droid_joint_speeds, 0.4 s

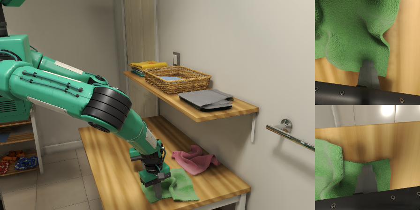R joints 79 48 -124 94 70 -45 -39, 556 -329 17, 12 1 -99, -99 -12 -12, 0. L joints 65 -4 -103 64 62 -64 -30, 572 -142 16, 15 -6 -99, -94 30 -17, 0. Torso joints 720. Base. Camera 228 -1192 679, 34 89 -30, 93 -37 -2

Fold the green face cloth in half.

[-0.01, -0.05, -0.03, 0.20, -0.22, -0.09, 0.39, 1.00, 0.02, 0.28, -0.06, 0.45, -0.08, -0.06, 0.34, 1.00, 0.000, 0.000, 0.000, 0.000]
